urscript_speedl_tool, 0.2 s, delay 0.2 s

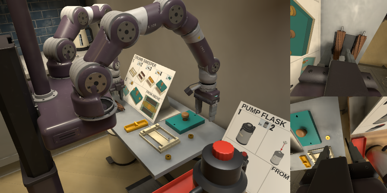R 230 509 793, 1 100 1, 55 0 -84, 64. L -199 614 1164, 0 100 0, -84 0 -54, 44. Base. Camera 673, -2 46 89, 100 5 0

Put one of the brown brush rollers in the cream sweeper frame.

speedl(in_tool([0.000, 0.000, 0.000, 0.00, 0.00, 0.00]), a=5) # right
rq_move(81) # right
speedl(in_tool([0.001, 0.004, 0.052, 0.00, 0.00, 0.00]), a=5) # left
rq_move(134) # left
set_base([0.000, 0.000, 0.00])
